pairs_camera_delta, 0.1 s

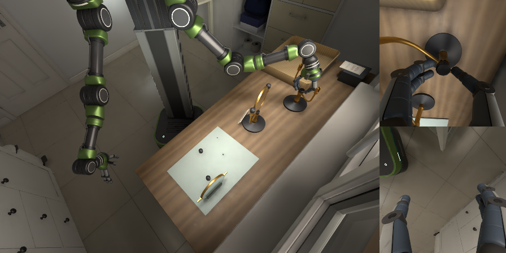R -447 245 1061, 13 54 83, -11 84 -52, 126, tips 0 -75 146, 12 74 147, -12 74 147. L 628 -208 1017, 13 54 83, 65 59 -48, 33, tips 0 26 146, 12 -24 147, -12 -24 146. Base. Camera 946, -13 -54 -83

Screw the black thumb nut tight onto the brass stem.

R: position x=+0 y=+0 z=+0 rotation rx=+0.1 ry=+0.1 rz=-0.1 | L: position x=+0 y=+0 z=+0 rotation rx=-2.6 ry=-11.2 rz=-18.2 grip=-6 thumb thumb_x=+0 thumb_y=-4 thumb_z=-1 index index_x=+0 index_y=+3 index_z=-1 middle middle_x=+0 middle_y=+2 middle_z=+0 | base forward=+0 left=+0 turn_left=+0.0
